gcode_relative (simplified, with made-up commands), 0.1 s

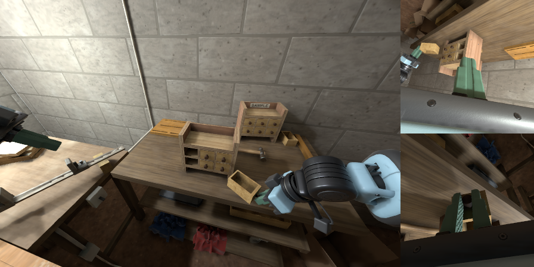R 436 -204 908, 32 28 -91, -66 75 0, 14. L 478 373 1106, 26 -66 -71, 93 36 0, 0. Base. Head -1 35. Camera 203 -2 1326, 82 -2 -57, -2 -100 0

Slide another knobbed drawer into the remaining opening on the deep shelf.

T1 G91 G1 X-4.2 Y19.1 Z0.4 A0.3 B-0.2 C-4.0 S0.0
